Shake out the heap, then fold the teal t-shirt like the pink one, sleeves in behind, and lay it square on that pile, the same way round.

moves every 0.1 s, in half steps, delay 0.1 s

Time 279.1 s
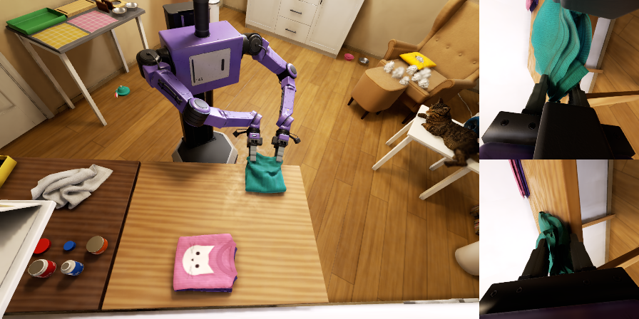C555 R538714393498538408500592538036e474654409 L569714394481538410500592539038e590679525

R500510504504500500500 L500508504504500500490e508488498
R500512504503500499490 L501510505502500501490e507490500
R500512507 L500512507500500500490e503494502
R500510507500500500492 L500510504500500500491e501498503
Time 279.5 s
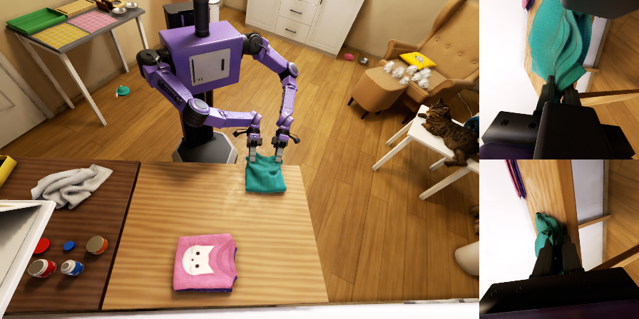C555 R538716393498541409500591541016e473654409 L569716394480540411499591541018e591677525

R500510507 L499510506e500500504
R499510506500500500495 L499510506500500500495e500500504
R500508504500500500495 L499510506500500500495
R500508504 L500510504
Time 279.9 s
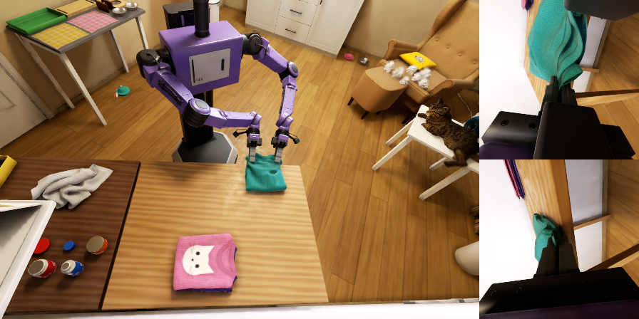C555 R538718394498540409500591540008e474655410 L569717395481540410499591541009e591677525

hold
R499504502 L501506503503500499495
hold
hold
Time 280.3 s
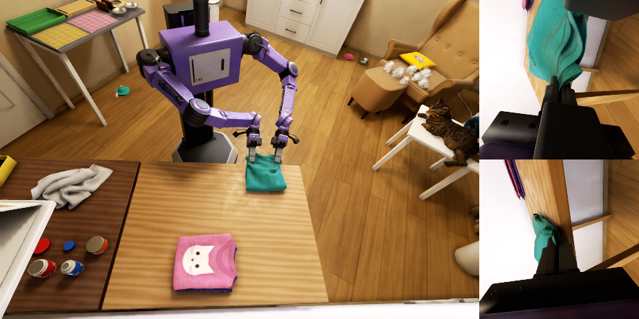C555 R538718395498540408500592540009e474656411 L569717395481539410499592540009e591677526

hold
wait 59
R500492500508500502500 L500496500507500500500
R499478497513500501500 L500484496513500501500
R500460493522500501500e477470468 L502464492522500501500e524464479
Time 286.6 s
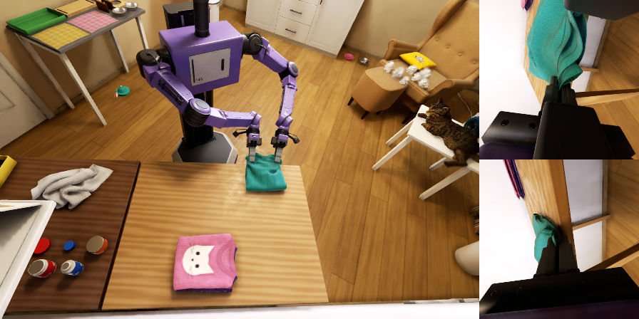C555 R538717395498541409500591541008e474655410 L569717396481541411500591541009e591677526

R500446488529500503500e468466460 L500450488529500503500
R500436484533500503500 L500438484532500500500
R498434483534500501500 L498436483534500501500
R499434478534498501500 L497436477534500501500
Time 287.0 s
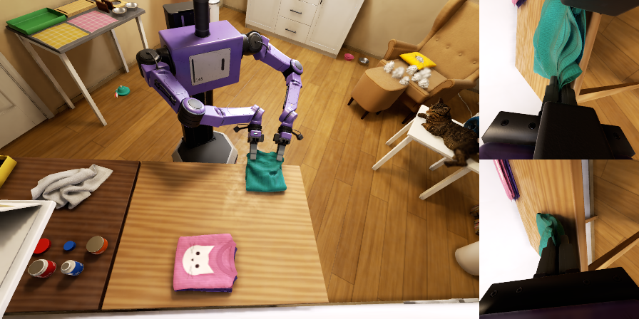C555 R538709393497555417499583555008e470650404 L569709394481554418499583555009e595671522

R499436474537498501500e461468463 L498436476536500502500
R501438470537498501500e459474467 L497436473537498501500
R499438469537500501500e457480470 L498436471538498502500
R498436468536498502500e463480476 L497434473537498501500
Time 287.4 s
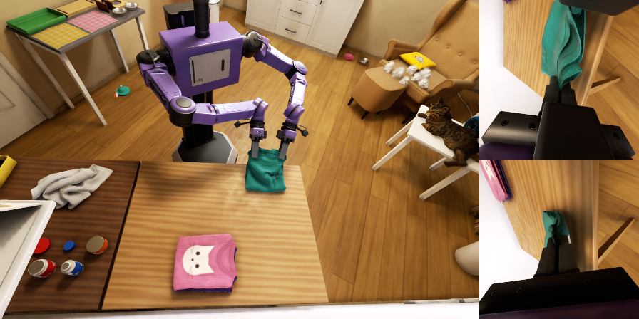C555 R538698389498571430498570571008e463644398 L569698389481569431498571571009e597666511

R496438467536498502500 L498436476538496502500
R495438469536494502500 L494438478537494501500
R493438468536492502500 L492438477537492503500e484454412
R489436471536490502500 L489438480537490503500
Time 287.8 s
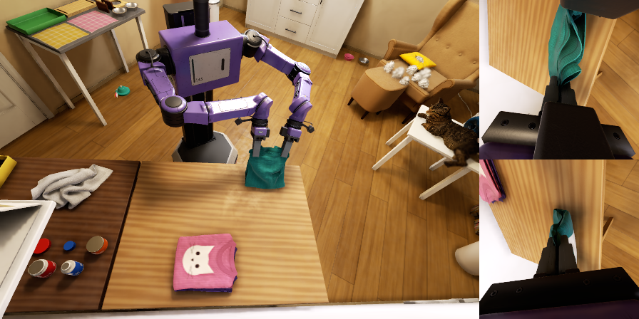C555 R537687384498584446496554584008e457640395 L568688385482582446496554584009e596659497

R485436470536490502500 L485436482537490503500
R484434477535490504500 L484434488536490502500
R482434483533490503500e485482494 L481434496533488503500
R482432487529488505500 L479432504529486503500
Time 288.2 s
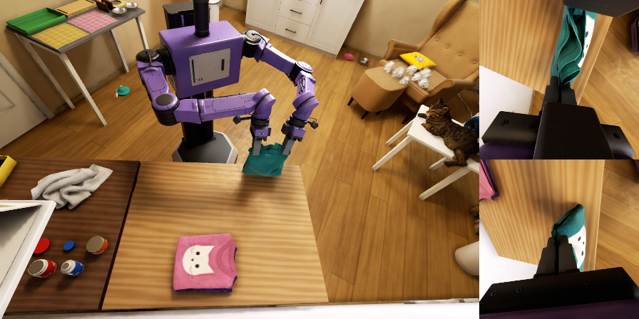C555 R535677379500593464490535593008e452636392 L566677382482591464490535593008e592650483

R480432491526486503500 L477432508526484503500
R478430494523484504500 L474430513523484504500
R475432499521482503500 L470432515521484503500e480446475
R477442500519484504500e489472498 L472440516519486504500e481456477
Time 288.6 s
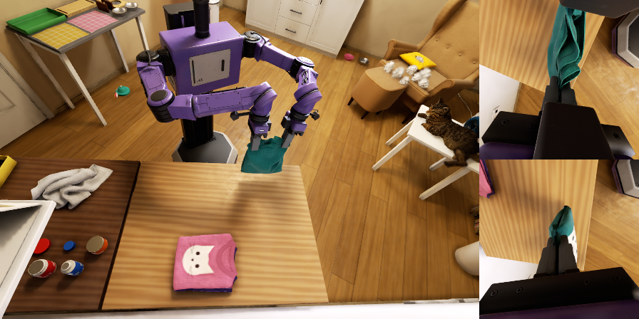C555 R531665378500598479482521596008e450631392 L562666383483596476481521596008e588639476

R480454502514488504500e491480499 L478454515514488504500
R488474500 L487474511
L494488506
hold
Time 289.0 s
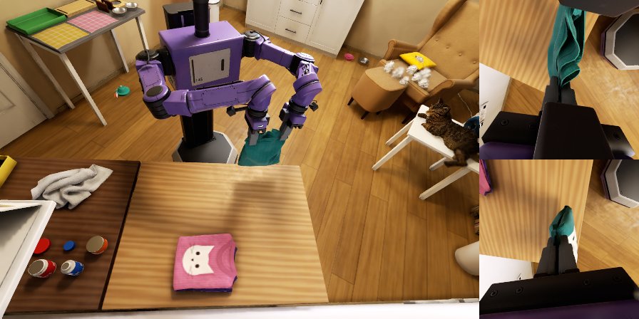C555 R528658378500599486475513596008e448627391 L558658386483597482475514596008e586633473

L500498500502500501500
R499500502
hold
hold
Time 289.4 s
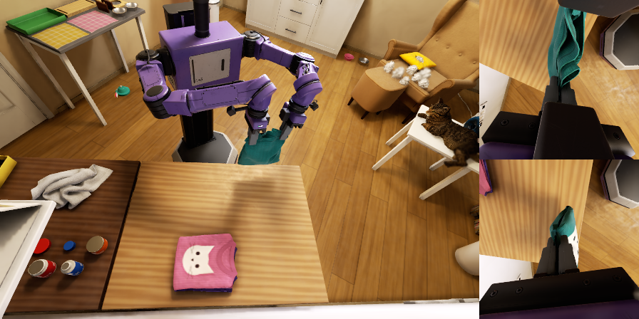C555 R528658378500599486475513596008e448627391 L558658386483597482475513596008e586632473

hold
hold
hold
hold
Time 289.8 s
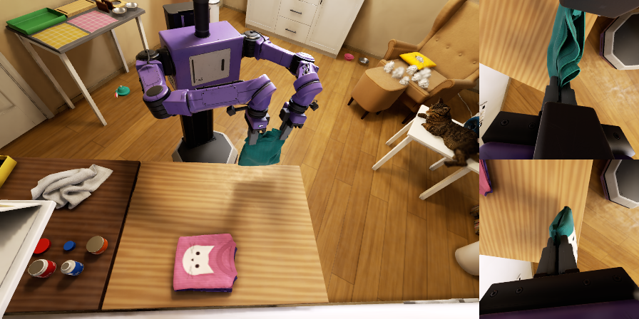C555 R528658378500599486475513596008e448627391 L558658386483597482475513596008e586632473

hold
hold
hold
hold
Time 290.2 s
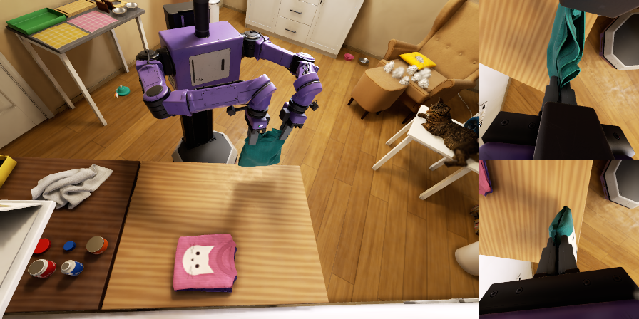C555 R528658378500599486475513596008e448627391 L558658386483597482475513596008e586632473

hold
hold
hold
hold
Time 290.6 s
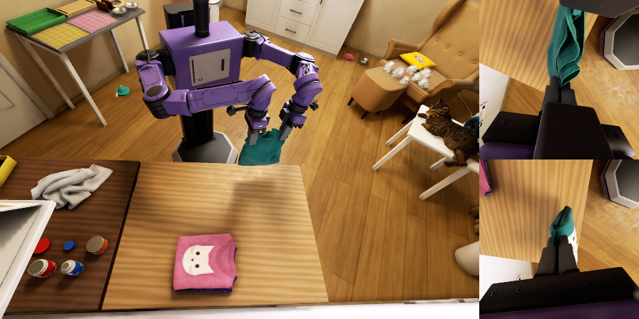C555 R528658378500599486475513596008e448627391 L558658386483597482475513596008e586632473

hold
hold
B504500499
B512500497
R501500498 B523500493
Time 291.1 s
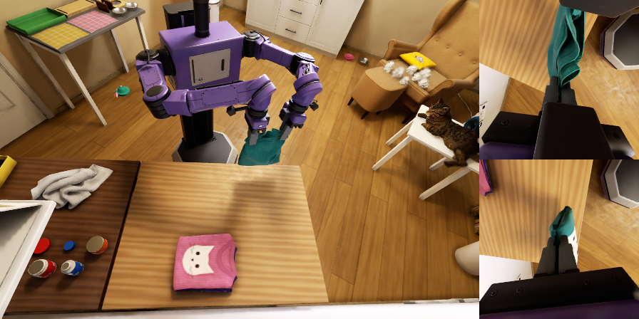C555 R528658378500599486475513596008e448627391 L558658386483597482475514596008e586632473

B535500489
B545499486
B554499484
B560499482
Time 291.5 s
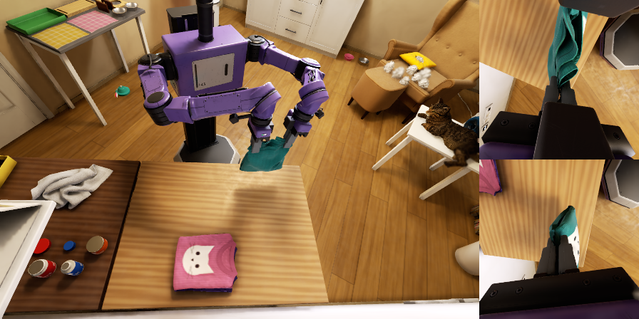C555 R531657365500599486478514596008e451627381 L561658373483597482477514596008e591632459

B566499482
B571499479
B574499479
L499502497 B575498478
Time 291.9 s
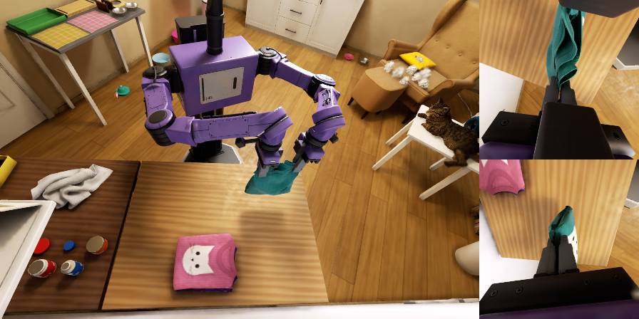C555 R536657336499599486483514598008e458627353 L567658341482597483483514598008e603632421

B573498478
B571498479
B566499483
L500498504 B560499484
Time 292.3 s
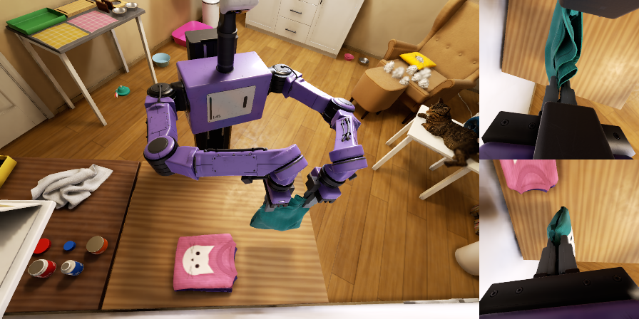C555 R539658306498599486489513599008e462627328 L570658309481597485489513599008e611632388

B553499485
B545499486
B535499490
B523500494
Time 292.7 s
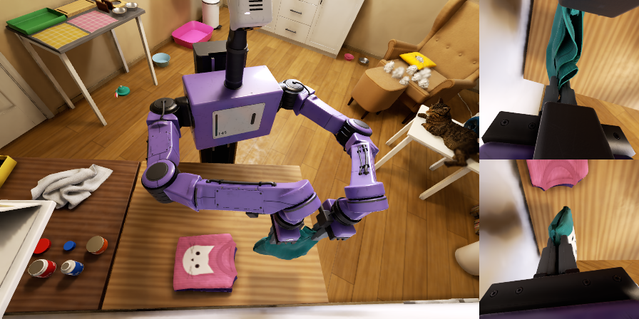C555 R541658287497599487493513599008e464627315 L572658289480597486493513599008e615632370

B512500497
hold
hold
hold
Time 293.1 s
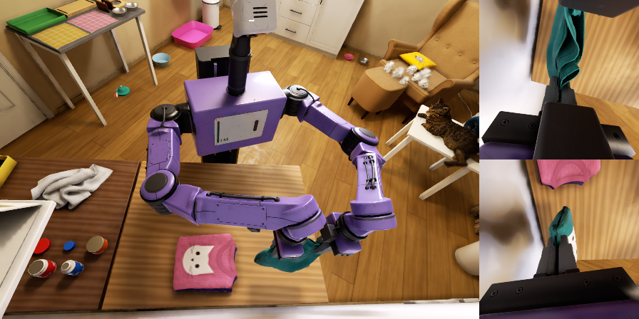C555 R541658280497599487494513599008e465627310 L572658283480597486494513599008e616632363

hold
hold
hold
hold
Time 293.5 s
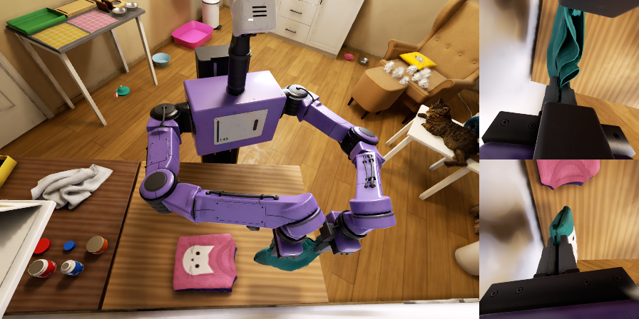C555 R541658281497599487494513599008e465627310 L572658283480597486494513599008e616632363

hold
hold
hold
hold
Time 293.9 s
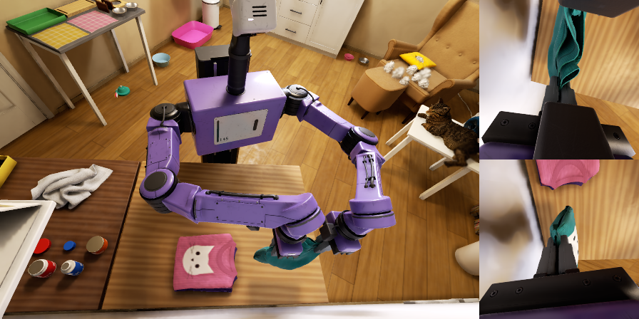C555 R541658281497599486494513599008e465627310 L572658283480597486494513599008e616632363

hold
hold
hold
hold
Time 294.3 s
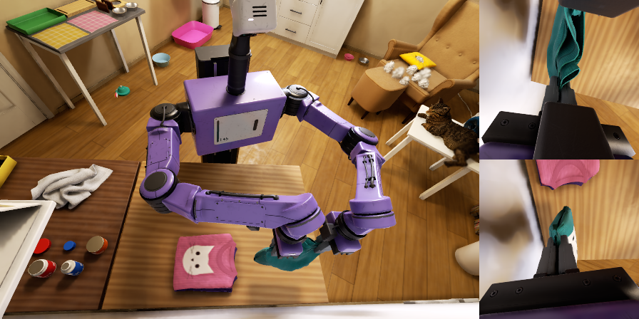C555 R541658281497599486494513599008e465627310 L572658283480597486494513599008e616632363

hold
hold
hold
hold
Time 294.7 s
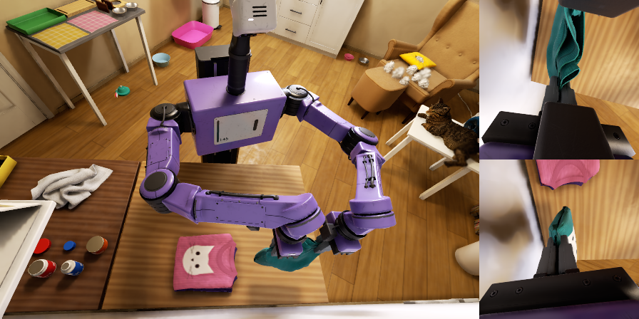C555 R541658281497599486494513599008e465627310 L572658283480597486494513599008e616632363

hold
hold
R488498504500494500500 L489498509502496501500
R474498508500488500500 L474498521502490501500
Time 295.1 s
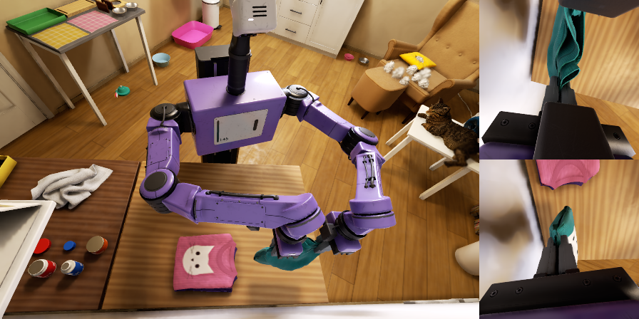C555 R541658281497599486494513599008e465627310 L572658283480597486494513599008e616632363

R456496512501480503500 L454494535501480503500
R442494516503476503500 L440494545501474503500
R435494518502470505500 L430492550503470503500e508486509
R433494515503468503500 L427494551503470503500e501486503
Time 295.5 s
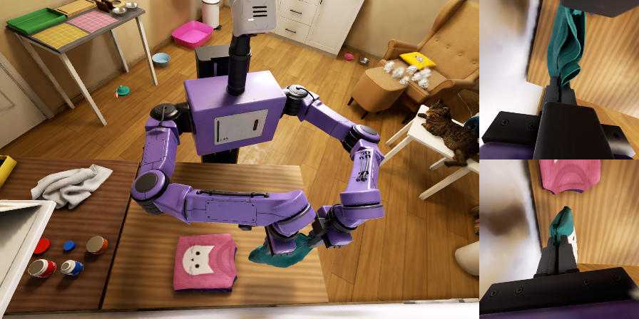C555 R535657282498599486485513598008e458627309 L566657287481597484485513598008e618631364

R435496511502468505500 L425494546503468503500
R437498510502468505500e445514500 L426496542502468505500
R440498509502468505500e448504503 L423498539504466506500
R440498507504466508500e449500506 L424498537506466508500
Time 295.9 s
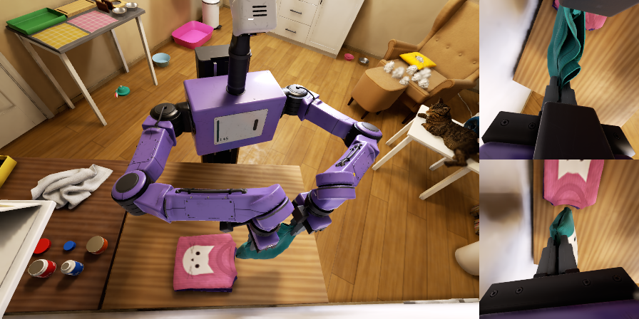C555 R523656285498599487465512593008e445629309 L552656296482597481465512593008e618627365

R442498501507464511500e451492508 L421498534507464511500
R441500499508460513500e459486509 L419498532508462513500
R444500496508458513500e465482509 L418498531507460515500
R446500492507458515500e464480511 L418500529507458515500
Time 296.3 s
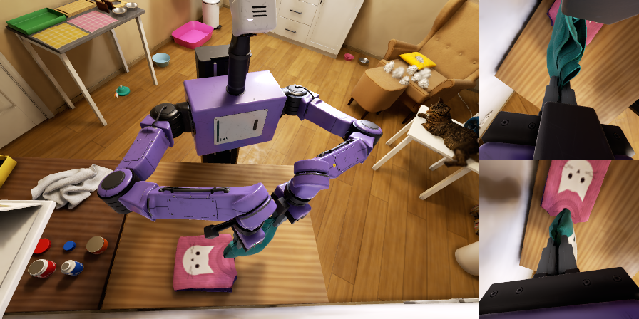C555 R514656285496599489448507585008e439628310 L541656301481596481448507585008e615624363

R446500490507460515500e471476511 L417500526507458515500
R447500488509460516500e475476511 L418500523509458516500
R452498486509460516500e480478510 L420500519509460516500
R455498484509460518500e484478509 L421498513509460518500
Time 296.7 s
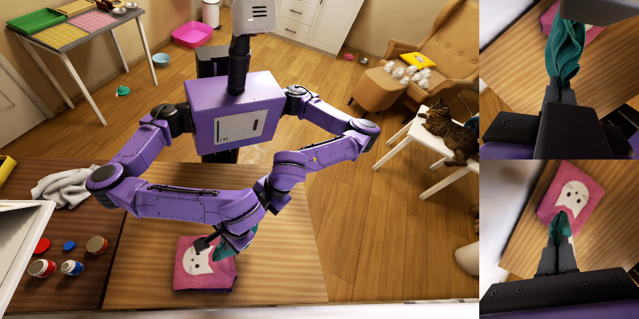C555 R505656284490599492429498570008e434625312 L527656306478596480429498571008e609620360

R459500484506462519500e490472509 L423500508508462520500
R459502484505464523500e495470509 L427500503507464523500
R460504480504466527500e501466509 L427502498505466527500
R461504478505466529500e506470506 L428502494505466529500
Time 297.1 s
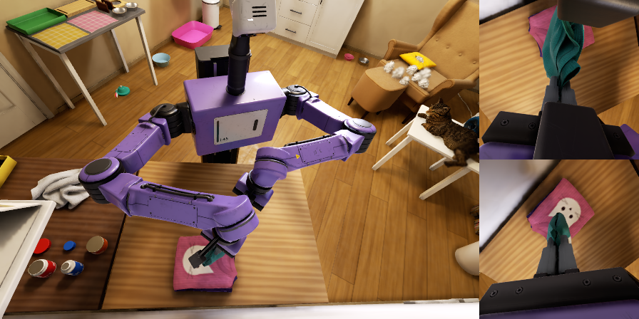C555 R498656282481598493416487552008e431621313 L514656308473594480416487553008e603618357

R464506477505466529500e511472506 L429506492505466529500
R465506478505466529500e511478504 L434506490505466529500
R470508477503466528500e511478504 L436508489505466527500
R472508478503466528500e514480503 L443508487505466529500
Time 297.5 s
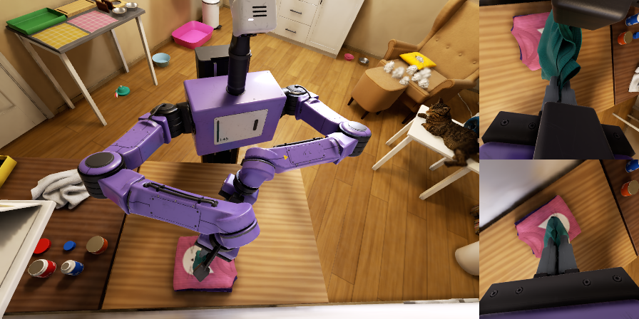C555 R491657278467594491411472535008e433616315 L502657307462589476411472535008e599619355

R476508477502468530500e518478504 L448510486504468531500
R478510478502472532500e525478502 L452512486504472533500
R481512476500476536500e531476502 L455512484502476537500
R480514478500478538500e535476502 L457514483502478539500
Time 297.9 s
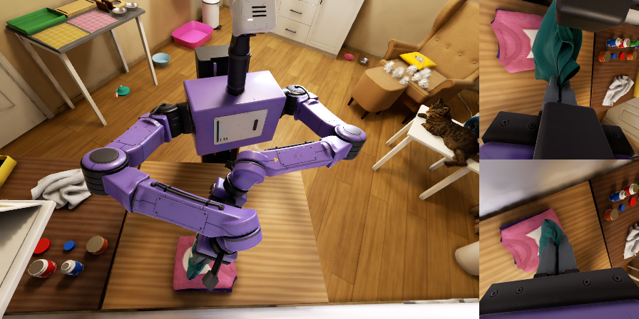C555 R487659274453587485412456517008e436613315 L493659305453583471412456518008e596621353

R480518478500478538500e538480500 L460518480501480540500
R482520479500478538500e540484501 L463522479499480540500
R484522478500478538500e542488500 L467524478499480540500
R488524479500480538500e543492498 L469524479500480538500
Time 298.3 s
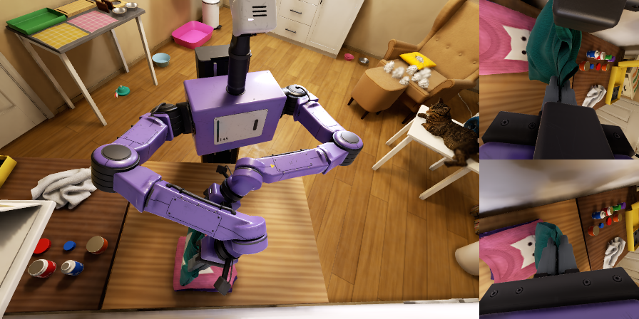C555 R484662270438575479422437507008e441609315 L485662302440572465422438507008e597628352

R491520482499482534500e539494498 L477520481501482534500
R494516487497486527500e530498498 L484516486499486527500
R496510492e517500500 L492512491500492517500
Re508498501
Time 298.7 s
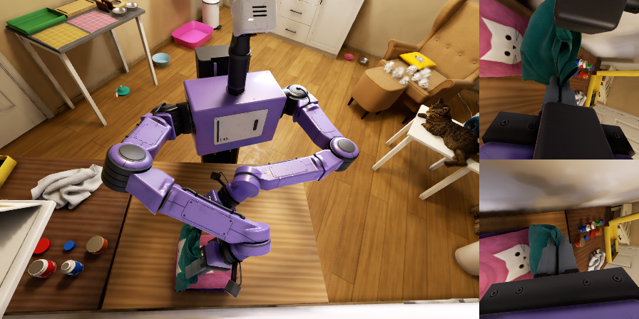C555 R482666267426562472436423499008e448608315 L481665298431559459436424499008e597636351

hold
R500500500
hold
hold
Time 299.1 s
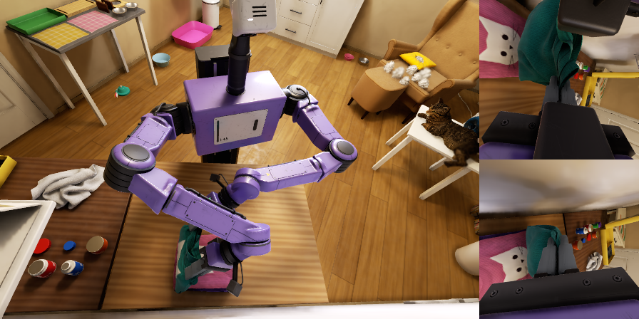C555 R481666267425560470438422499008e449608315 L480666298429557458438421498008e598637351

L500500500499500502500
hold
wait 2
R490502499 L491500501500498500500
R479504499 L479502499
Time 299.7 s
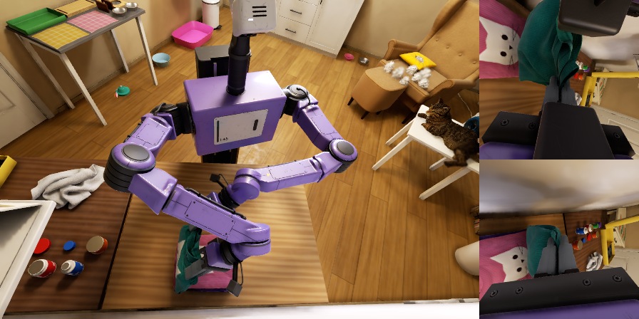C555 R481666267425560470438422499008e449608315 L480666298429556458439421498008e598638352

R465510498501498498500e471496505 L465508498499498497500
R456514498 L456514498
R456520498501500496500 L456520498499500496500
R463526498501500496500 L463526498
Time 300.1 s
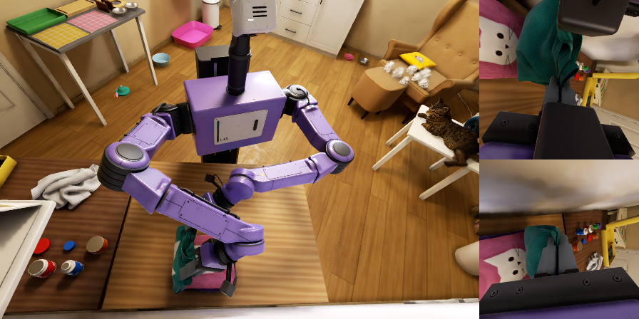C555 R477668266426560470437422498008e445607315 L476668298430557457437422498008e593637350

R471538498501500496500 L471536498499500496500
R477546499502500494500 L479546499499500496500
R485546499 L487546500499498496500e482520496
R496538501 L496540501501498496500e490522499
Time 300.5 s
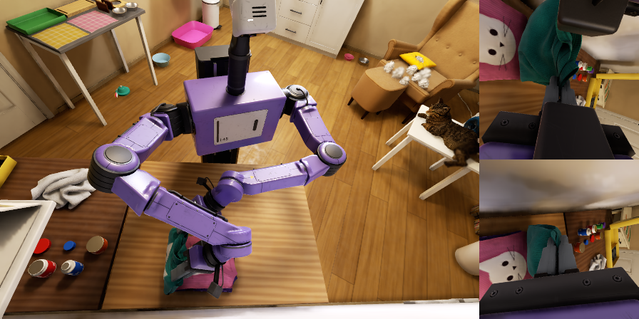C555 R471673266428562470435424498008e439611315 L470673297432559457435424499008e587638348

R515526501e512518489 L515526501502498501500
R534514501499500502500 L534512501501500503500
R550508502499498504500 L550508502500500506500
R556504502500498506500 L556504502500500506500
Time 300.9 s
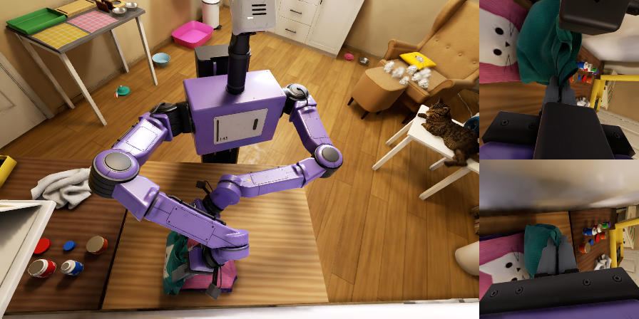C555 R473679266428563471435424498008e442614313 L472679297432560457435424498008e590642349

R554508504499500508500 L554508502500500506500
R550512502499500508500 L550510502500500506500
R548516502500500506500 L546514501500500506500
R546518501500498506500 L546518503499500508500
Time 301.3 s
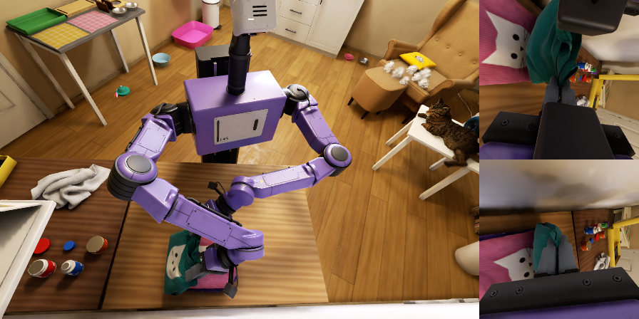C555 R481680266426560471438422498008e451614312 L480680298431557456437422498008e597644351

R546520503 L546520503499500508500
R544522502500498506500e549524498 L544524502
R542524502 L542526502500500506500
R539530503498500506500 L540530501
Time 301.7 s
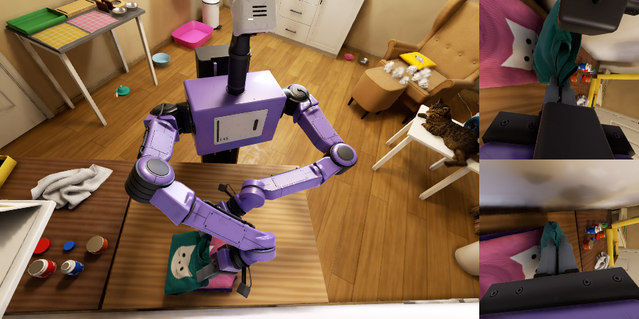C555 R489683267424558470440420498008e460616312 L488683298428554456440420499008e604646355

R537532502499500504500 L537532502501500504500
R537534502499500504500 L537532502501500504500
R535534502501500504500 L535534502501500504500
R533536503 L533536503501500504500
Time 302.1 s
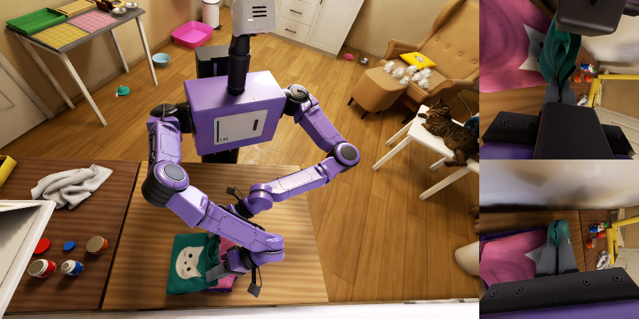C555 R496689267422556470442418498008e470622312 L495689298427553456442418499008e611650359

R531540502 L531540502501500504500
R529540502499498502500 L529540502e518528521
R525542500 L527544501e513526517
R523544501499498504500 L523544500501500504500
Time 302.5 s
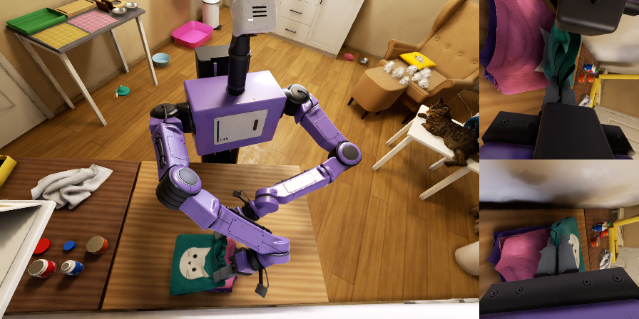C555 R501696267421554470444417498008e476628312 L500696298426551457444417499008e614654363

R518546502 L521546501
R516546503501500504500e525546507 L516544501
R512540502 L512538502499498504500
R508530501 L508532501
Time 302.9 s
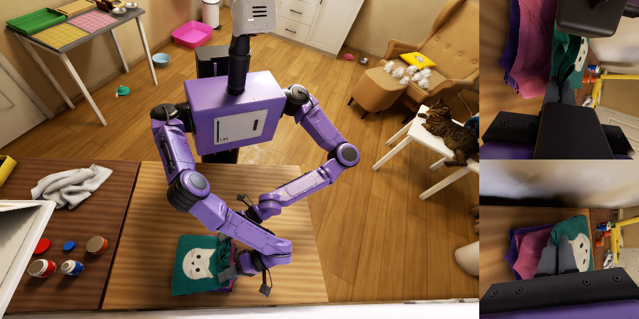C555 R504702267421553470445416498008e480634313 L503702298425550457445417499008e615656364

R504518499 L504520501
R502508501
hold
L501504498503500499500
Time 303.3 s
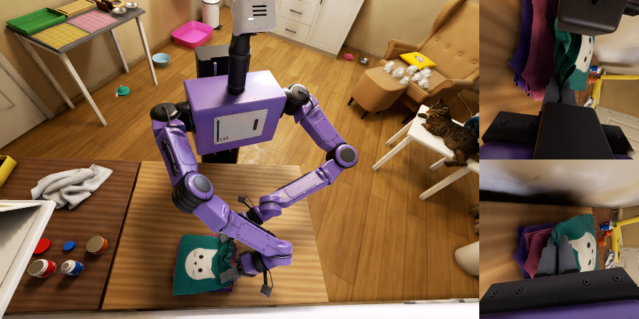C555 R505706267420552470446416498008e482638314 L504706298424548456446416499008e615659366

hold
hold
hold
hold
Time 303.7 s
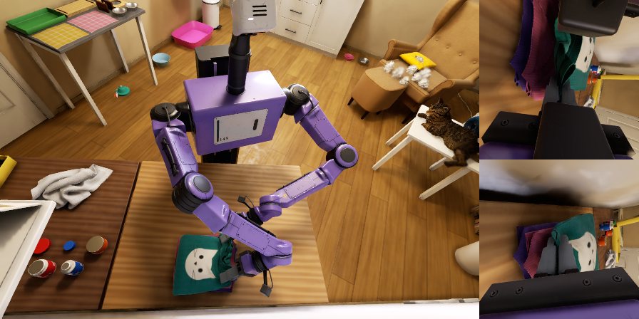C555 R505706267420552470446416498008e482638314 L505706298424549456446416499008e615658365

hold
hold
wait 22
R503496499499500502510 L502498501503502499510
R506492500499500504520 L505494504503502499520
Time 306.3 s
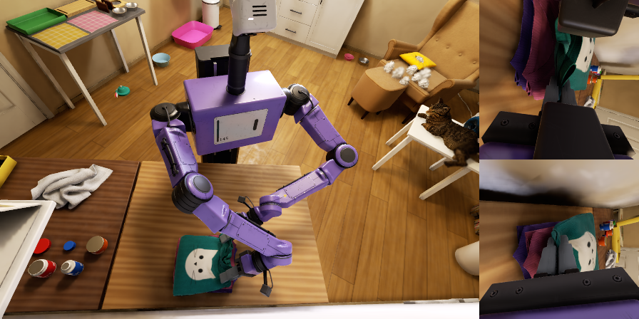C555 R505706267420552470446416498008e482638314 L504706298424549456446416499011e615659365

R512484502498500506500 L513492506503502503500
R497504497500500500500 L496498499500500500500
hold
hold
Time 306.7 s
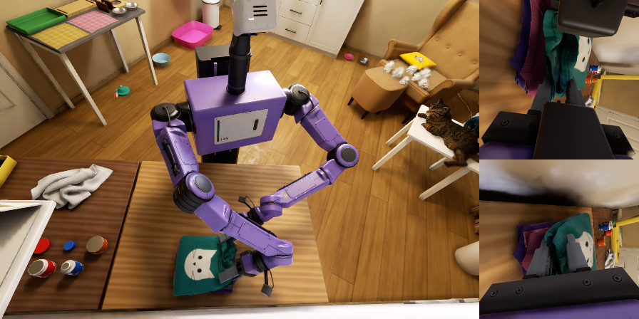C555 R506706267420552470446416498027e482638314 L505705298424549456446416499028e615658365

R498502499
L499498497
L499498497500500500497
L499498497500500500509
L500500500
